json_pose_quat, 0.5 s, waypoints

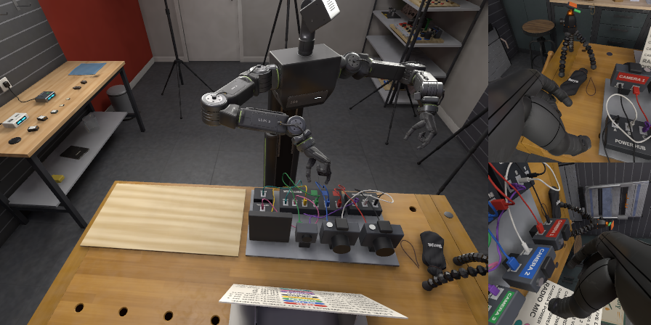R 554 -148 243, 59 -28 -76, 44 90 1, 29, tips 13 11 104, 13 68 105, 6 36 62, -8 34 55, -18 33 49. L 505 262 275, 5 -62 -78, -97 -23 12, 29, tips 12 -11 104, 13 -68 105, 6 -36 63, -8 -33 56, -18 -32 50. Base. Camera 1111 -538 925, -72 17 -68, 26 97 -4
{"right": {"position": [0.554, -0.148, 0.243], "rotation": [0.338, 0.212, 0.914, -0.075], "gripper": 0.029, "thumb": [0.013, 0.011, 0.104], "index": [0.013, 0.068, 0.105], "middle": [0.006, 0.036, 0.062], "ring": [-0.008, 0.034, 0.055], "little": [-0.018, 0.033, 0.049]}, "left": {"position": [0.505, 0.262, 0.275], "rotation": [0.243, 0.754, -0.570, 0.220], "gripper": 0.029, "thumb": [0.012, -0.011, 0.104], "index": [0.013, -0.068, 0.105], "middle": [0.006, -0.036, 0.063], "ring": [-0.008, -0.033, 0.056], "little": [-0.018, -0.032, 0.050]}, "base": [0.000, 0.000, 0.000]}

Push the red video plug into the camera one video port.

{"right": {"position": [0.525, -0.202, 0.263], "rotation": [0.302, 0.232, 0.921, -0.077], "middle": [0.005, 0.036, 0.062]}, "left": {"position": [0.493, 0.275, 0.276], "rotation": [0.243, 0.758, -0.564, 0.218], "index": [0.013, -0.067, 0.105], "ring": [-0.008, -0.033, 0.055], "little": [-0.017, -0.032, 0.050]}}
